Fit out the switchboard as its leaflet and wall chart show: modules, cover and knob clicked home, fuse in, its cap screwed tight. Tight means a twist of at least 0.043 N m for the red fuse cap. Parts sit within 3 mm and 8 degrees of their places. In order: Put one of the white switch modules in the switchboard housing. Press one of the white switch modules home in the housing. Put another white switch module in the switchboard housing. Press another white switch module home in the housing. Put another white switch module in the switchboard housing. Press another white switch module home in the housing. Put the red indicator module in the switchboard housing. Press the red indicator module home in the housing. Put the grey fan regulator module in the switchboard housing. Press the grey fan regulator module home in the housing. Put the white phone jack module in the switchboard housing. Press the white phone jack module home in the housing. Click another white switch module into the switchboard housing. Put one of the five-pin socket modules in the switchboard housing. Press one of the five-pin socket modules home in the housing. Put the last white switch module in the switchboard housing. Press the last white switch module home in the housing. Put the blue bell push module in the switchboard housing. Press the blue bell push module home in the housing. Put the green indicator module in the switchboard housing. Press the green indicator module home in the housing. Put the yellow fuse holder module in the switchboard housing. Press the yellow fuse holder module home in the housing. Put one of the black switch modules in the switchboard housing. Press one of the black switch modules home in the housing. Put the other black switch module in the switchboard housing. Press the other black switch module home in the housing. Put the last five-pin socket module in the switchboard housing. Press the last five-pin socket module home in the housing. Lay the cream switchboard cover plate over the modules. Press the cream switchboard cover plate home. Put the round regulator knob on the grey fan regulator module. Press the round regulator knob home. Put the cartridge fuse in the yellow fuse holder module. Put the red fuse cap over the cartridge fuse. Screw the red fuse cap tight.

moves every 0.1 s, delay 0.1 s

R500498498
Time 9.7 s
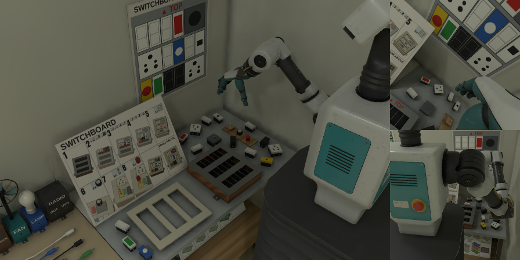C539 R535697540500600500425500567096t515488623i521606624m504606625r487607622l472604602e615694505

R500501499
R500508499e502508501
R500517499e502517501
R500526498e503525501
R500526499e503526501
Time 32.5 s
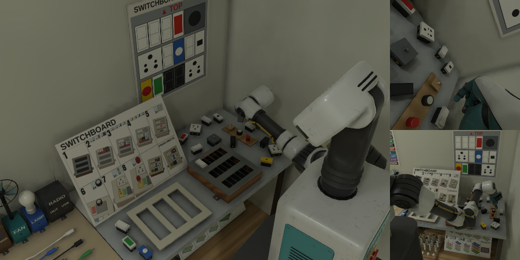C539 R557742570531591527433500574036t515512624i515581625m506544574r490540566l479539559e590705467

R511517516
R505519506502500498500
R500514500
R499506498
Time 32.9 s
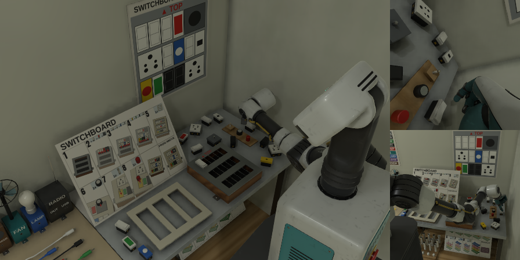C539 R560749575534589530433501575036t515512624i515581625m506544574r490540566l479539559e587703468

hold
hold
hold
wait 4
R499500498
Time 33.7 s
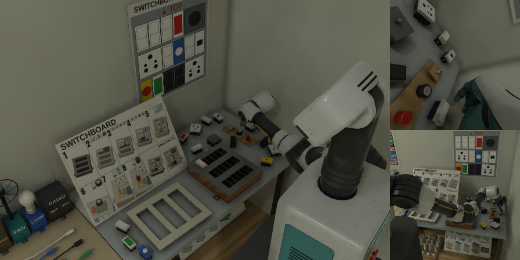C539 R560750575534589530433500575036t515512624i515581625m506544574r490540566l479539559e586703468

R498504499
R498508499
R499509499
R500509499
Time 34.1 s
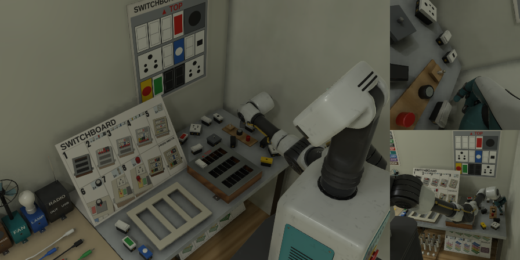C539 R560752575534589530433500575036t515512624i515581625m506544574r490540566l479539559e585703468

R500506499t501506500i500494500
R500503498t501505500i500495500
R500501498t501520497i501481497m500500498r500501498l500500499
Rt500504500i500495500m500500501r500501500l500500501
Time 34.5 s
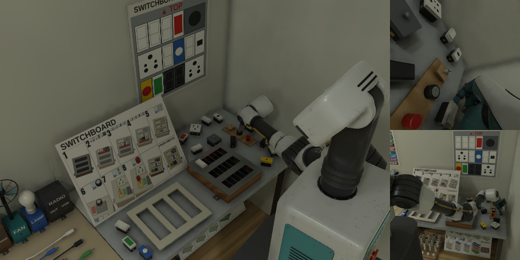C539 R560756575534589530433500575030t515516624i515577625m506544574r490540566l479539559e583703468

Rt500505499i500494499m500500501
Rt502523495i503477494m500500498r500500499l500500499
Rt504540486i506461485r500500497l501500497
Rt505544482i507457481m500500497
Rt505545482i507457481m500500497r500500497l501501497
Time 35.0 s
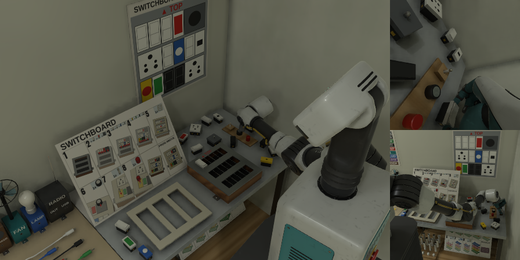C539 R560756575534589530433500574024t515520624i514573625m506544572r490541563l479539558e583703468

Rt504541484i507459483m500500497r500500497
R500492498t503535488i506464487m500500497l500500498
R500482498t502529492i503470491m500500497r500500497l500500498
R499469496t502524494i503475493m500500497l500500498
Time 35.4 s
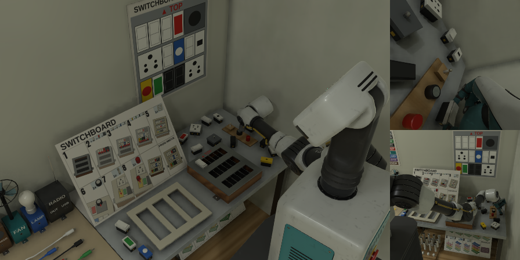C539 R560755575534589530433501575023t515520624i514573625m506544568r490541560l479540555e584703468

R495457491t501519496i503480496m500500497r500501497l500501498
R488457483t501515497i503484497m500500497l500501498
R482466474t501513498i503486498m500501498r500501498
R475480466500499500500t501515497i503485497m500501498r500501499l500501499
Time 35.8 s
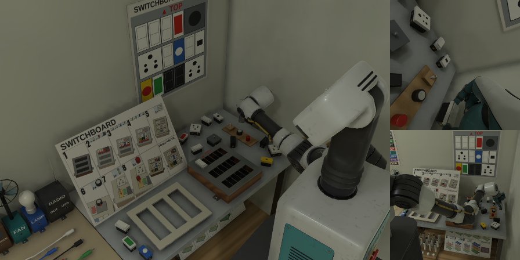C539 R557740571534589530433500574025t515519624i515574625m506544564r490541557l478541552e589705466

R469490459t501521495i502479495l500501499
R465496454t502526494i502475493r500501499
R462499450t502529492i503472491
R460498447i504473492
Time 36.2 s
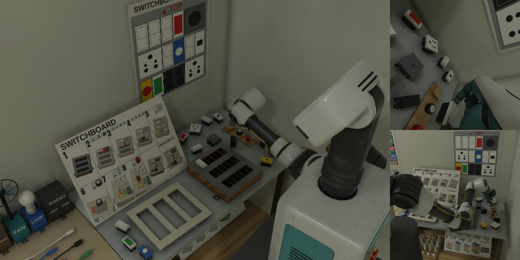C539 R546737557534589531432500574025t515519624i515573625m506545563r490542556l478542551e588711460

R459498446t502527493i504474492
R460498446t502526494i504475493
R461498448t502525494i504476493
R463498451500499500500t502523494i504477494
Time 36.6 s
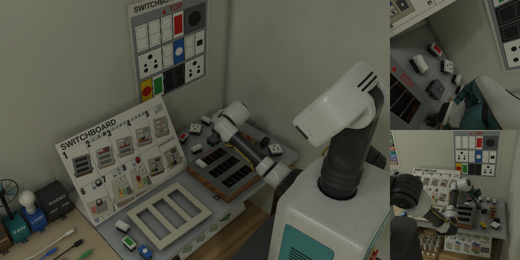C539 R530737537533589531433500574025t515519624i514573625m506545562r490543556l478542551e577720446

R466499455t502521495i503479495
R471500461
R477502468t502522495i502478494
R484505477t502523495i502477494
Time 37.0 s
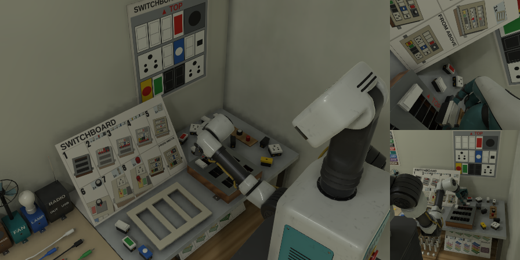C539 R516737519533589531432499573025t515519624i516573625m506545562r490543556l478542551e564723431

R491509487
R496508494
R499504497
hold
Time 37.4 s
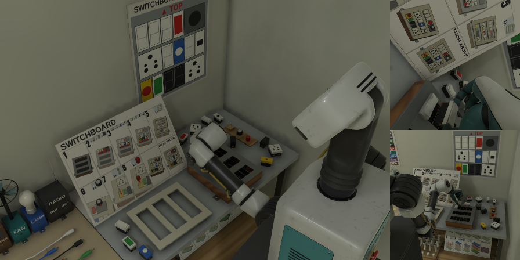C539 R511740513533589531432500573025t515519624i516573625m506545562r490543556l478542551e560724425

hold
R500498499t502522495i502478495
hold
R499498500
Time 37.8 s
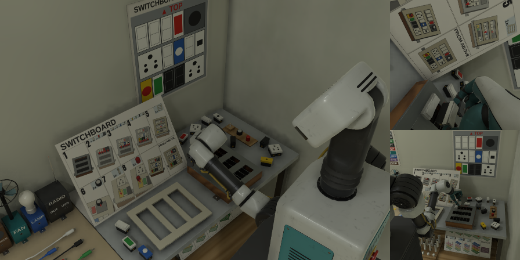C539 R511741513533589531432500573025t515519624i515573626m506545562r490543556l478542551e560724425

R499498501t502520496i502480495
R499500501t502518496i502482495
R500503500t502516497i502484496
R500504499i502485497
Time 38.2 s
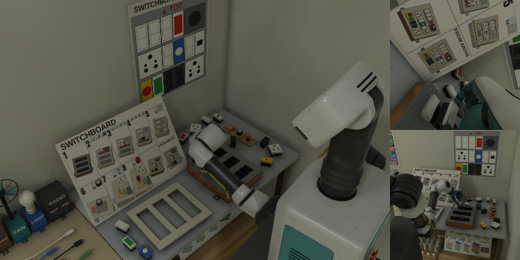C539 R511742514533589531432500573025t515519624i515573625m506545562r490543556l478542551e560724425

R500504498t501520496i503481496
R499504497t501523495i503478495
R499504497t501522495
R499504498i502479494
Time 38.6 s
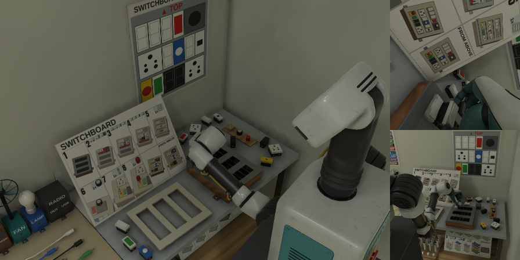C539 R511744513533589531432500573025t515519624i515573626m506545562r490543556l478542551e561724425

R499504498t501520496i502480495
R500505498t501519496i503481496
R500505499i503482496
R500505499t501519496
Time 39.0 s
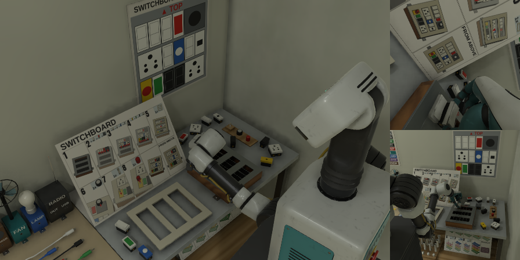C539 R510746513533589531432500573025t515519625i515573625m506545562r490543556l478542551e561724424

R500505499t501520496
R500505499
R500504499499500500500
hold
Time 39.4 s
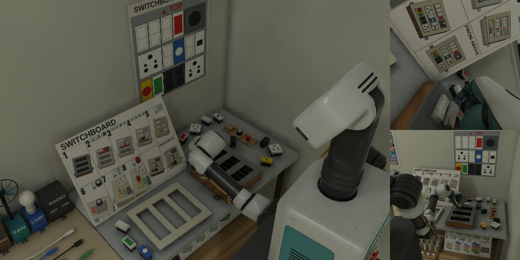C539 R510748513533589531432500573025t514519624i515573625m506545562r490543556l478542551e561724424

hold
Rt503518496i503483496
R500498499t501508499i501492499
R500497500t500499500i500501500
R500495499t499497500i499503500
R500488499t500496500i500504500
R502482497t500494500i500507500m500499504r500498502l500499501
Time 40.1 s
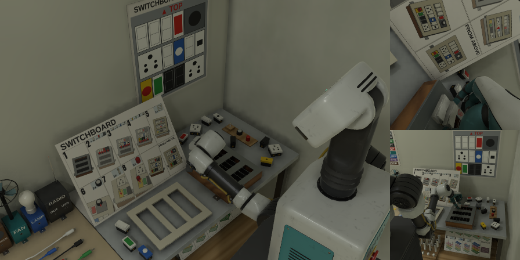C539 R510747513533589530432500573028t514517625i515575626m506545562r490543556l478542551e561724424

R512485487t500496500m500498507r500498506l501498505
R522494477t501498500i500503500m500499508r500500505l500499504
R520505480m500500506r500500503l501498504
R510511489m500501504r500500502l501498503
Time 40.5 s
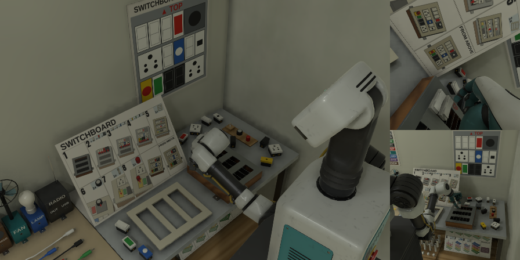C539 R516743508533589531432500573035t514512625i515581626m506543570r490541561l478540555e565727419

R502513497m500500503l501499503
R500515498m500500502r500500502
R501515499i502498500r500500502
Ri503497500l500500501
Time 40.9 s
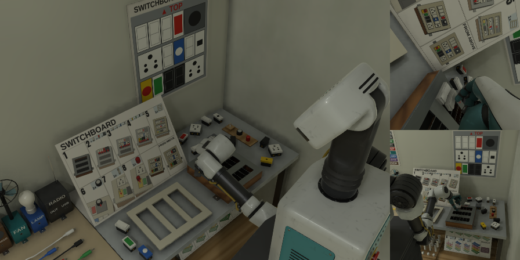C539 R517745507532589533432497573037t515512625i513583625m506543574r490541563l479539558e566727418

Rr500500502l500500501
Ri504495501
Ri504494501r500499501
R501512499i505494502
R501515498
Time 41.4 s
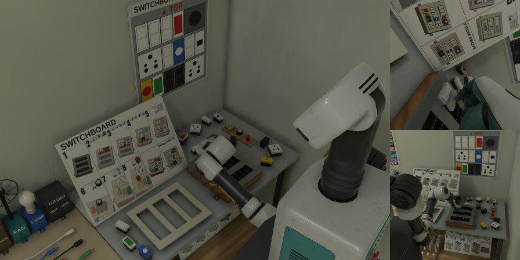C539 R517746507531589534432496573037t515512625i513584625m506543574r490540566l479539559e567728417

R501515499i504494501
hold
hold
R502506499i504496501
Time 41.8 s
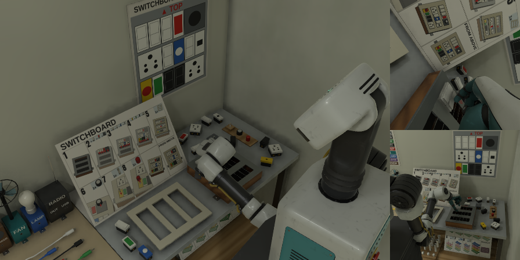C539 R517746507531589534432495573035t515512625i514581625m506543574r490540566l479539559e567728417

R503497500
R507485505496500498500i504496500
R512475511497501499500
R519475519498502501500i499501500
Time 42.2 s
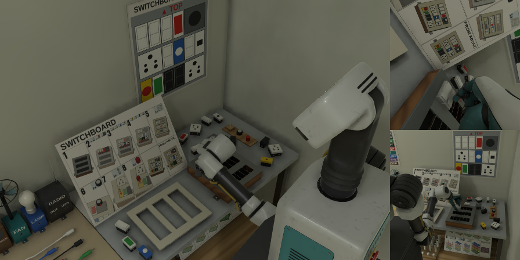C539 R519743508532590531432499573034t515512625i518578626m506543574r490540566l479539559e568727421

R526484526499502503500i497503500
R532493533499502504500i497503500
R536497537499503504500i498502499
R539498540498503504500
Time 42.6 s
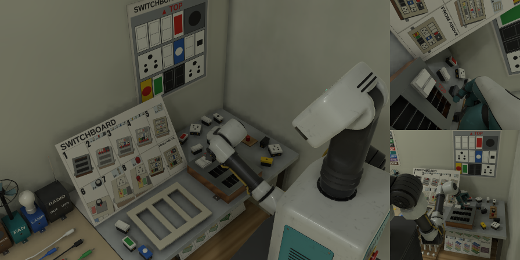C539 R529738519529591529434497575035t515512625i515580626m506543574r490540566l479539559e582726436

R540498541498503505500
R540497541499503505500
R538498538500503505500
R536498535500503504500
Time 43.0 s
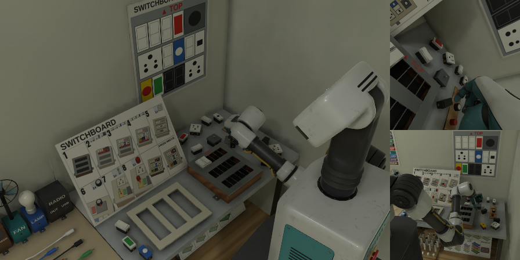C539 R543738534525593525437496578035t515512625i515581625m506543574r490540566l479539559e597720448

R532498531499503504500
R525497526
R518498519500502502500
R510498510
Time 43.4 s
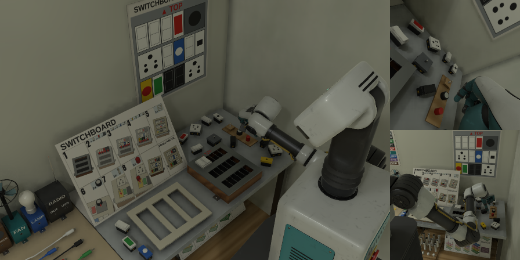C539 R556738547521595523440494580035t515512625i515581625m506543574r490540566l479539559e611711457

hold
hold
hold
B502499505
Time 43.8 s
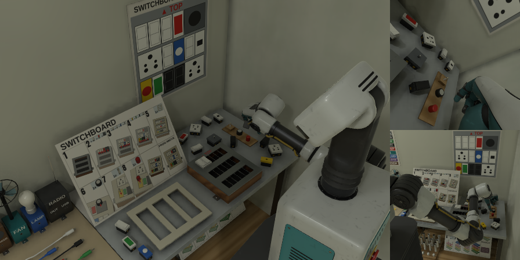C539 R559738550521595523441493581035t515512625i515581625m506543574r490540566l479539559e613709458

B509494518
B518489535
R498502503 B525485550
B530482558
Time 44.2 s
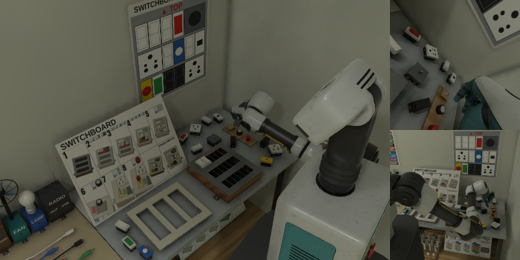C539 R539738555518595525434493575035t515512625i515581625m506543574r490540566l479539559e601709470

B531481560
B528484554
B521488543
B512492526
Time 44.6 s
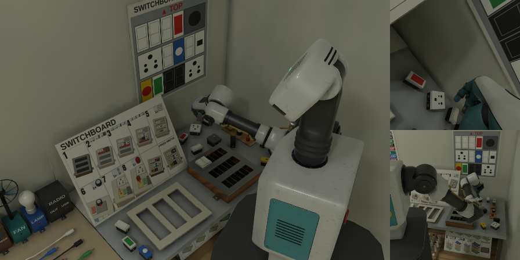C539 R506739563515595527424493564035t515512625i515581625m506543574r490540566l479539559e584709484

hold
hold
hold
hold
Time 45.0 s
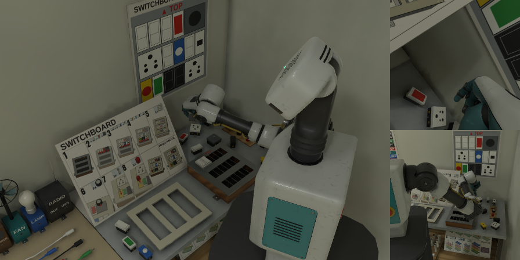C539 R501738561514595528422493562035t515512625i515581625m506543574r490540566l479539559e578709489

hold
hold
hold
hold
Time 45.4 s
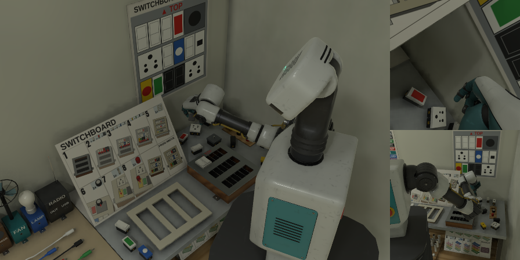C539 R500739562514595528422493562035t515512625i515581625m506543574r490540566l479539559e577709489

hold
R505498507500501501500
R510498517
R517498528499502502500
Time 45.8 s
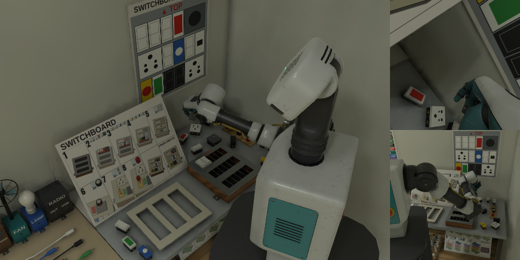C539 R502738564513595528422493562035t515512625i515581625m506543574r490540566l479539559e578709489

R520498533498502503500
R522499536499502504500
R522502535499502504500
R518512529499502503500
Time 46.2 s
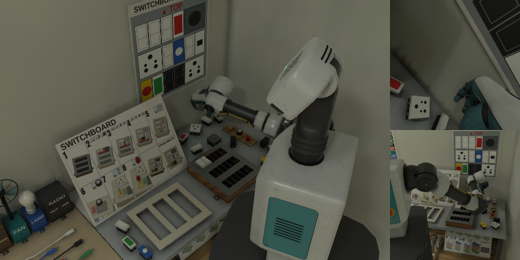C539 R510739579510596525424491565035t515512625i515581625m506543574r490540566l479539559e582700496

R513521521500502502500
R507524510
R503520503
R500511499
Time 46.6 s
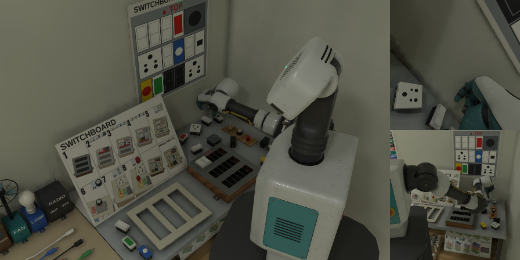C539 R514748585508597525426490566035t515512625i515581625m506543574r490540566l479539559e579702495

hold
hold
hold
R500501499
R499505498500501500500
